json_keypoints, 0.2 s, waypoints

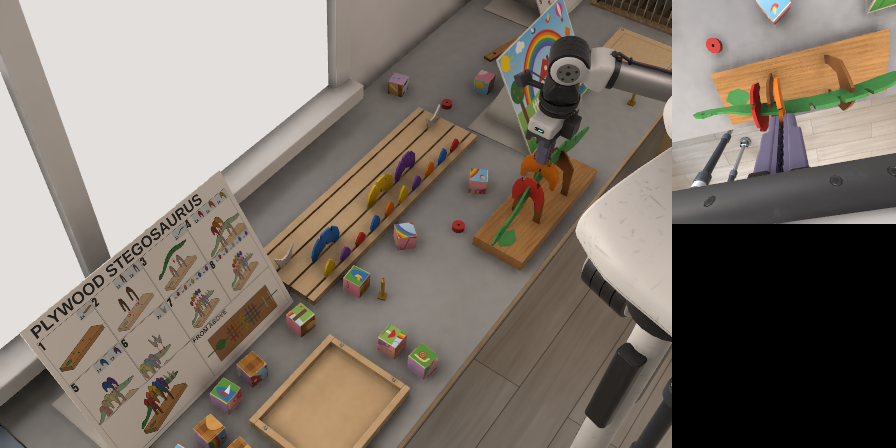R 541 -149 184, 1 -1 -100, 26 -97 1, 3. Base. Camera -103 800 1232, 53 -38 -75, -59 -81 -1
{"arm": {"points": [540.1, -147.9, 304.2, 538.1, -137.6, 184.1, 543.9, -159.6, 184.3]}, "base": [0.0, 0.0, 0.000]}

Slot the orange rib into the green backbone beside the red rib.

{"arm": {"points": [540.0, -148.0, 298.8, 538.4, -138.9, 178.7, 543.6, -158.4, 178.9]}, "base": [0.1, 0.0, 0.000]}
